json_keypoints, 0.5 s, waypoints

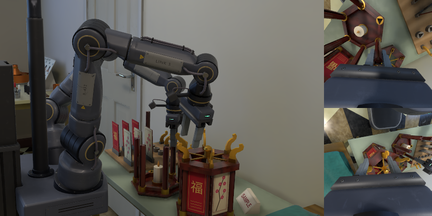R 322 -408 292, 1 29 -96, 1 96 29, 56. L 464 -76 163, 0 0 -100, 65 76 0, 21. Base. Camera -312 -1381 642, 47 85 -22, 88 -48 2
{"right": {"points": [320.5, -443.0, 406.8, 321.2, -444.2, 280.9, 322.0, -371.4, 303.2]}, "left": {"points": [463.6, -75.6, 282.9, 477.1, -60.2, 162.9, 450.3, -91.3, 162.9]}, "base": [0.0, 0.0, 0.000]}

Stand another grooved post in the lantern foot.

{"left": {"points": [463.7, -75.9, 274.5, 482.2, -54.1, 154.5, 445.3, -97.7, 154.5]}, "base": [-0.1, -0.1, 0.000]}
